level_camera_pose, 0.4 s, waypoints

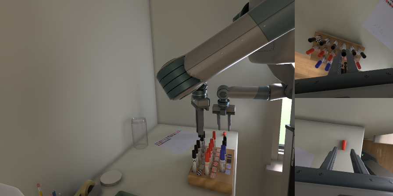R 467 475 1104, 10 98 18, 87 -1 -49, 46. L 224 350 802, 0 100 0, 1 0 100, 16. Base. Camera 530, -2 21 98, 100 8 0
R617619526510598518587499451046 L556587451500600500501500600016 B500500500

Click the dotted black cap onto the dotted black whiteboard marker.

R620621532510598518587499451026 L556590451500600501501499600000
